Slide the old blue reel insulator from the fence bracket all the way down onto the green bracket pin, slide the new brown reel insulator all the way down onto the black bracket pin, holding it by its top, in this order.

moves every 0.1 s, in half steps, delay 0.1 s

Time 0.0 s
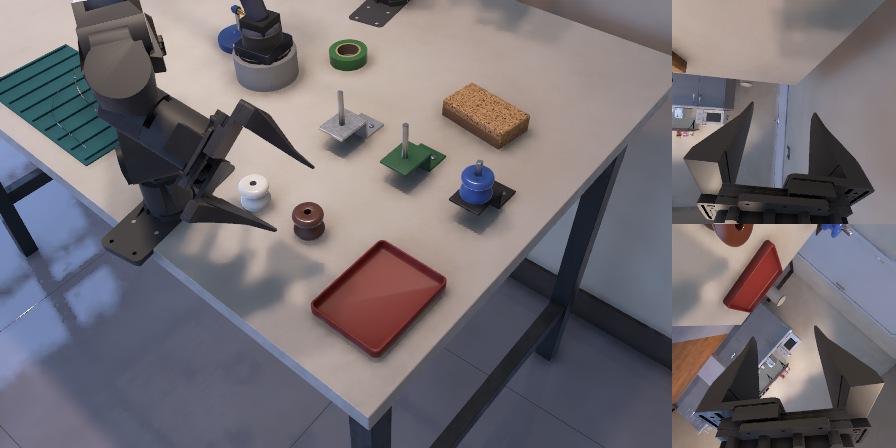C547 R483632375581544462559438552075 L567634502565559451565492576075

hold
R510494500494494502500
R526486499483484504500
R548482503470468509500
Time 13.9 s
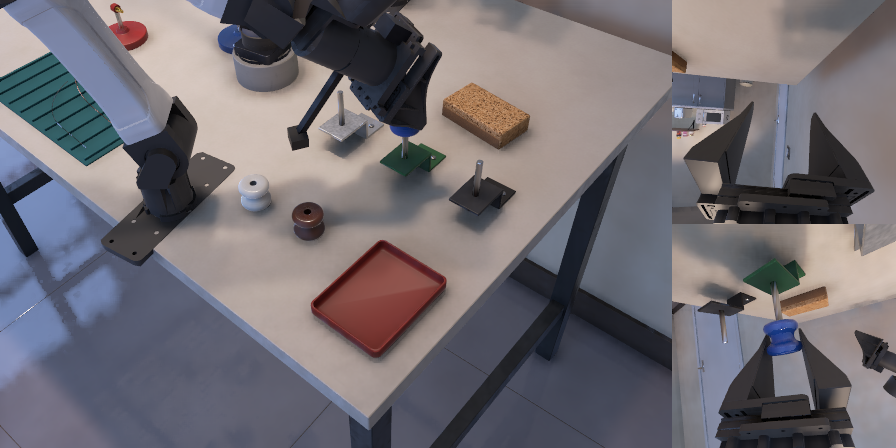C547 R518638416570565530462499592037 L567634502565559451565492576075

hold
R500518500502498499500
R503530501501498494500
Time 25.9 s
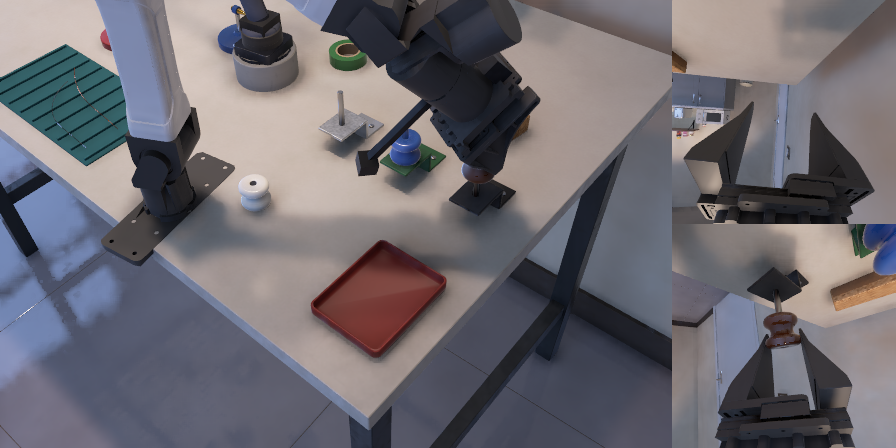C547 R539641398564573522470497595038 L567634502565559451565492576075

R510562500
R504554499
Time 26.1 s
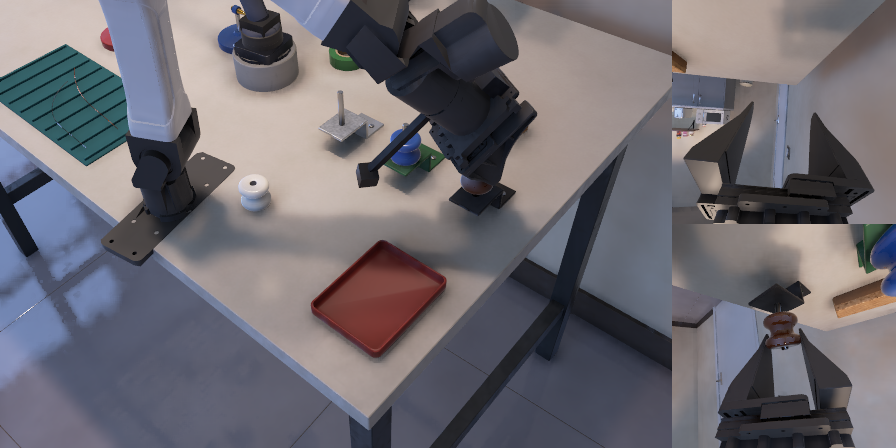C547 R539645398564574522470497595038 L567634502565559451565492576075

R500544500501500497500
R500534500
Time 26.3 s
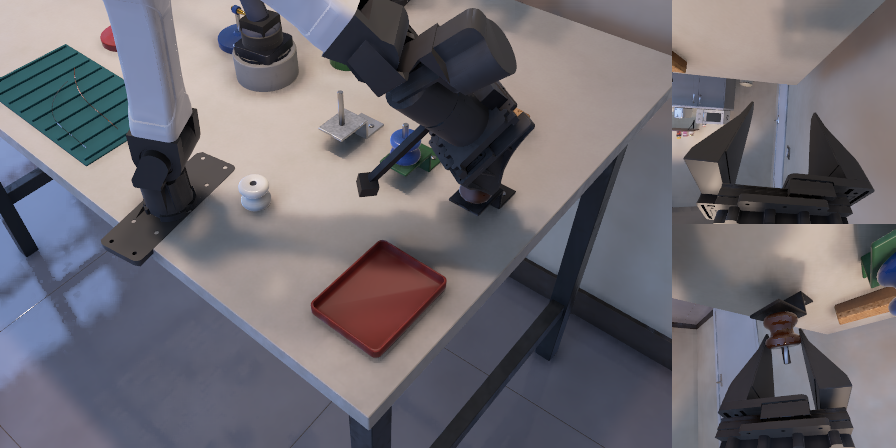C547 R539648398564573522470497595038 L567634502565559451565492576075

hold
R498532501501500502500
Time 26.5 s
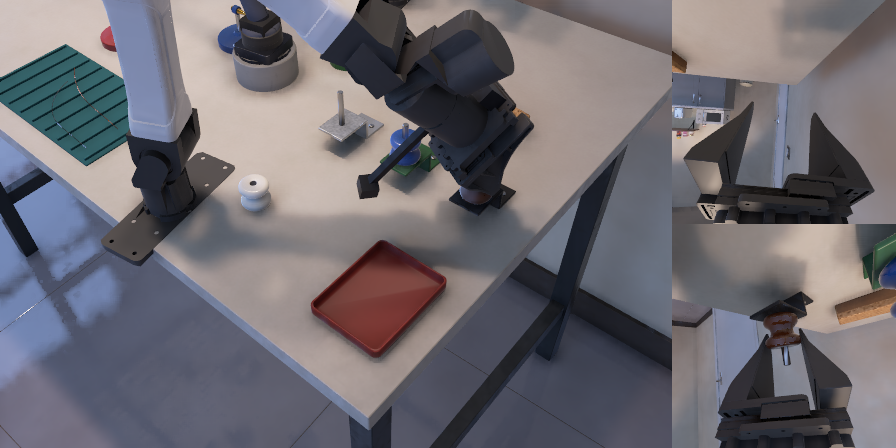C547 R539648398565573522470498595038 L567634502565559451565492576075

hold
hold
R503514501500500500514
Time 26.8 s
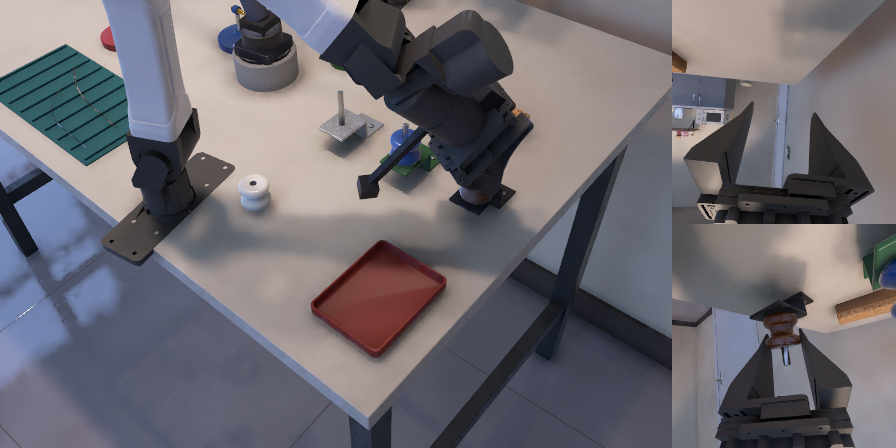C547 R539648398565572522470498595038 L567634502565559451565492576075

R504498499501500497537
R504492499
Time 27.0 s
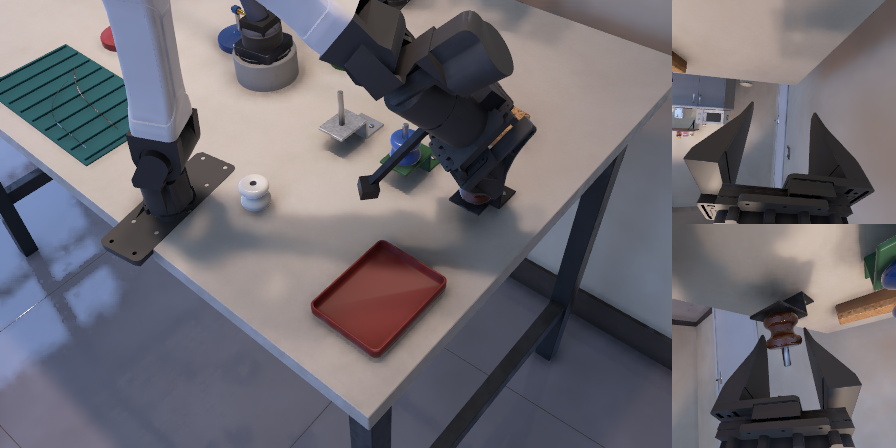C547 R539649398566572522470498595060 L567634502565559451565492576075

hold
hold
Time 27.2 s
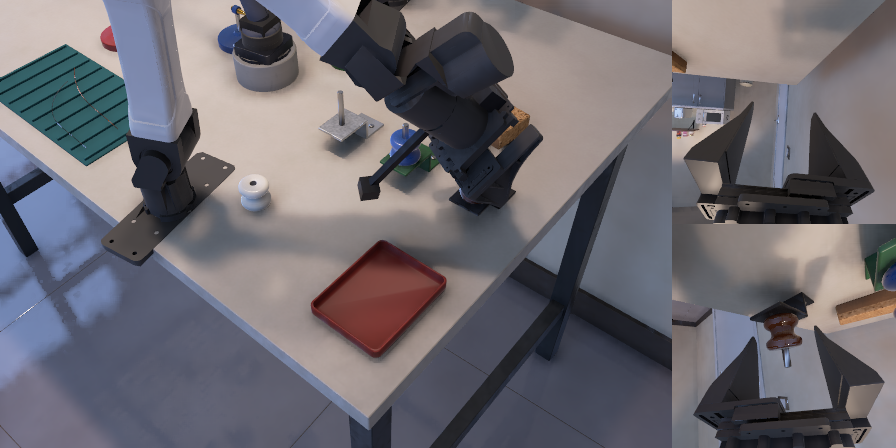C547 R539649398566572522470498595075 L567634502565559451565492576075

R503486501
R499470498499498496500
R489450495501498494500
R473428492502496496500
R454408490502496499500
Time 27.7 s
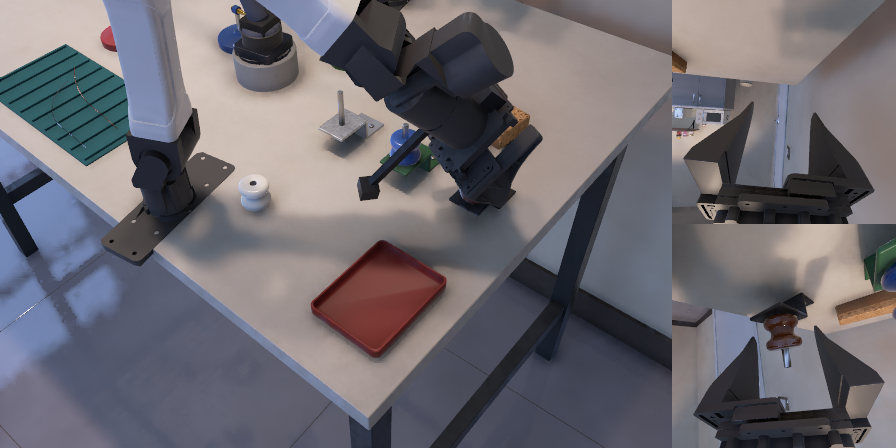C547 R539649397565572522470498595075 L567634502565559451565492576075

R443390488503496501500
R437382493503496505500
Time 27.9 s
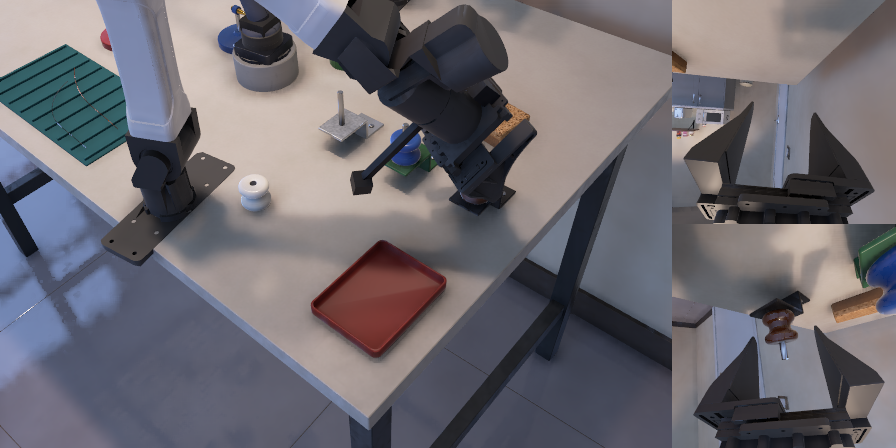C547 R536645397565573523470497595075 L567634502565559451565492576075

R440380498503494505500
R447384497503494505500
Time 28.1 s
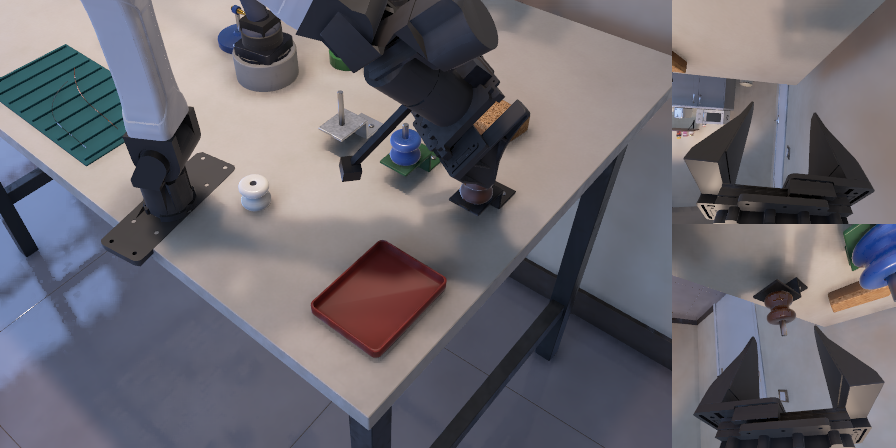C547 R533637396566572522470498595075 L567634502565559451565492576075

R463394496500496500500
R478408493499496496500
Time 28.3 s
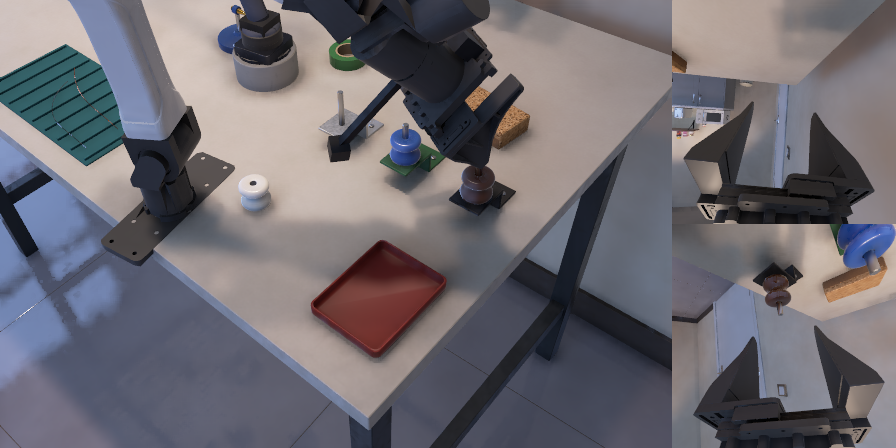C547 R531629395566572523470498595075 L567634502565559451565492576075

R485434496
hold
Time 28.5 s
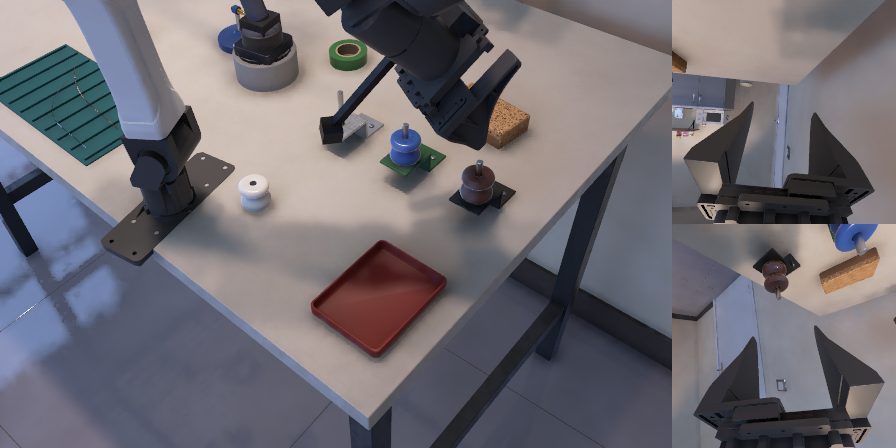C547 R530622394566571522469498595075 L567634502565559451565492576075

R490474500
hold
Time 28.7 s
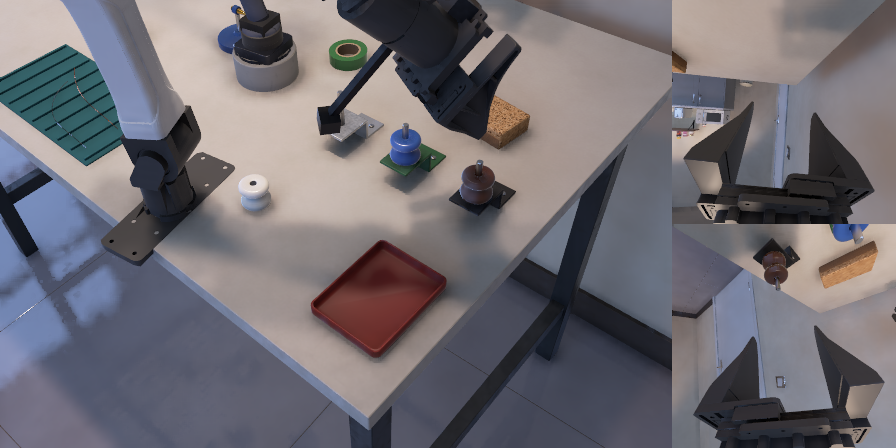C547 R529619394567571523469499595075 L567634502565559451565492576075

hold
R497478499499498496500
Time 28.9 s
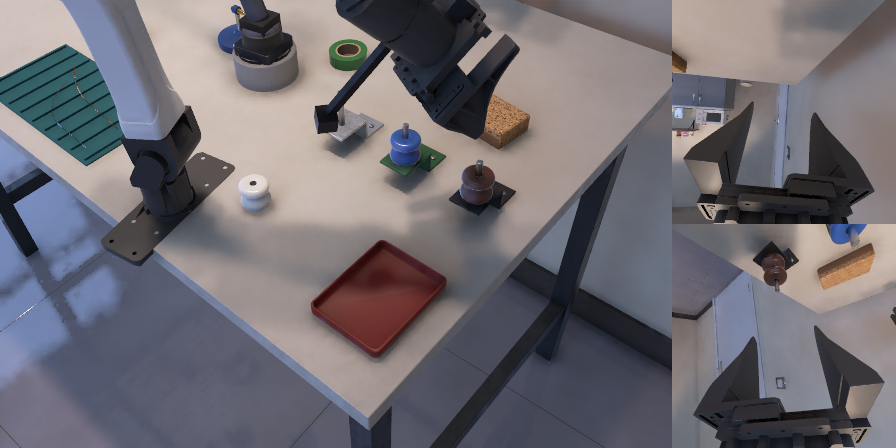C547 R528620394566572523469498595075 L567634502565559451565492576075

hold
hold
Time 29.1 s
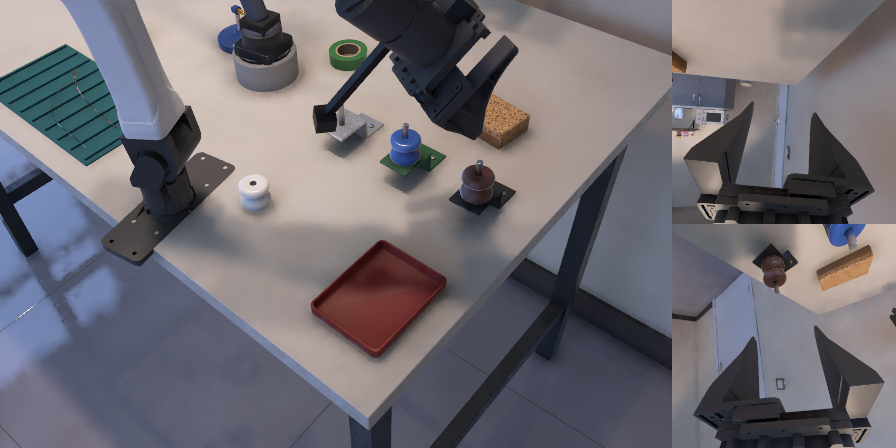C547 R528620394565572523469498595075 L567634502565559451565492576075

hold
hold
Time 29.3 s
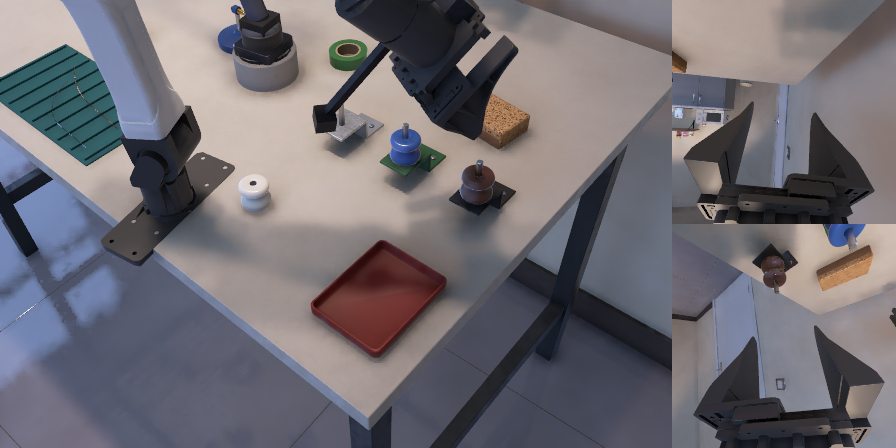C547 R528620394565572523469498595075 L567634502565559451565492576075

hold
hold
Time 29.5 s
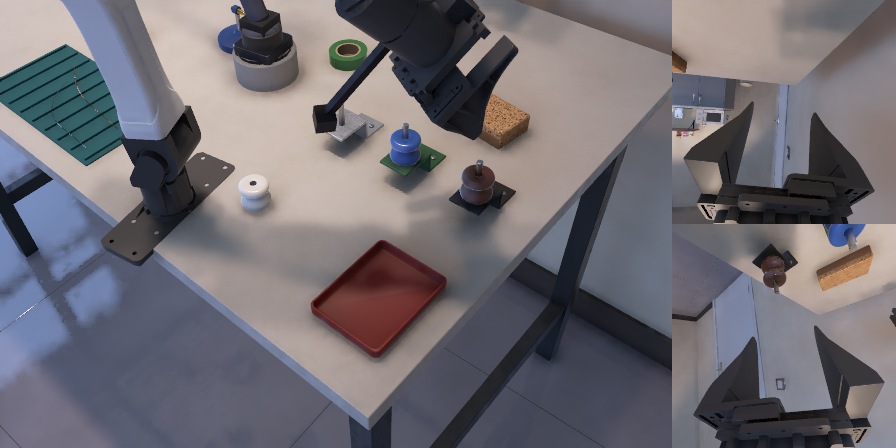C547 R528620394565572523469498595075 L567634502565559451565492576075

hold
hold
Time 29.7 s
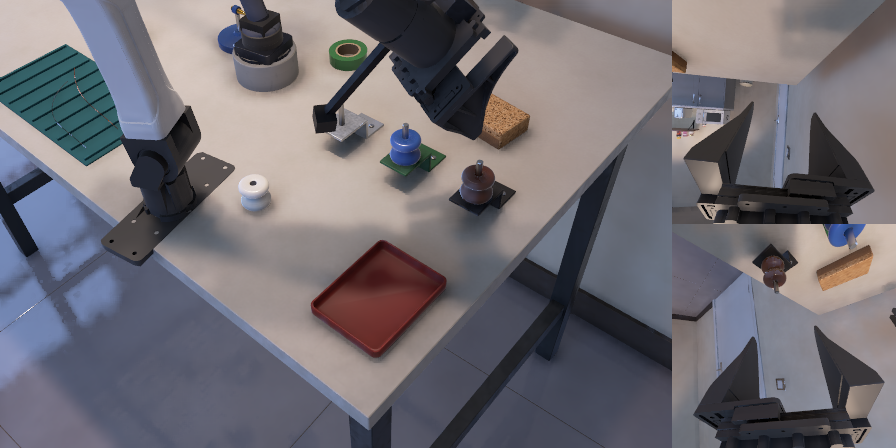C547 R528620394565572523469498595075 L567634502565559451565492576075

hold
hold
hold
hold
hold
hold
hold
hold
hold
hold
hold
hold
hold
hold
hold
hold
hold
hold
hold
hold
hold
hold
hold
hold
hold
hold
hold
hold
hold
hold
hold
hold
hold
hold
hold
hold
hold
hold
hold
hold
hold
hold
hold
hold
hold
hold
hold
hold
hold
hold
hold
hold
hold
hold
hold
hold
hold
hold
hold
hold
hold
hold
hold
R500480500
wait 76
done
